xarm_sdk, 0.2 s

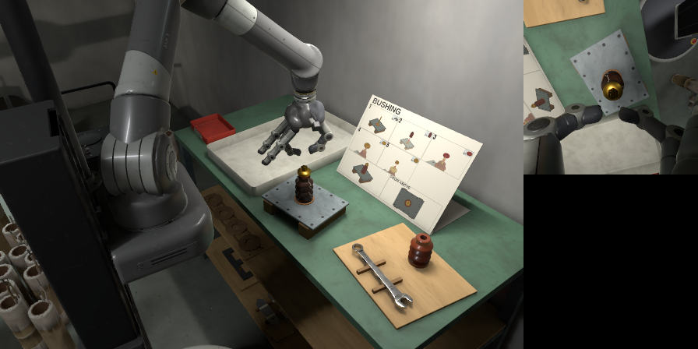R 544 210 222, 0 0 -100, -97 25 0, 22, tips 0 -24 157, 30 125 157, 0 21 160, -30 125 157. Base. Camera 12 -686 885, 32 75 -58, 90 -44 -6
arm.set_servo_cartesian([543.6, 209.5, 222.1, 179.9, 0.0, -104.7])
arm.set_gripper_position(123)
arm.move_thumb(0.0, -24.0, 157.4)
arm.move_index(30.3, 124.7, 157.0)
arm.move_middle(0.0, 21.4, 159.8)
arm.move_ring(-30.3, 124.8, 156.8)
base.move(0.0, 0.0, 0.0)

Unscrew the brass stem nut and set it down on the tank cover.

arm.set_servo_cartesian([535.5, 203.8, 197.9, 179.9, 0.0, -105.2])
arm.move_thumb(0.0, -24.2, 156.6)
arm.move_index(30.3, 124.1, 157.9)
arm.move_middle(0.0, 21.6, 160.0)
arm.move_ring(-30.3, 124.5, 157.0)
base.move(0.2, 0.0, 0.0)
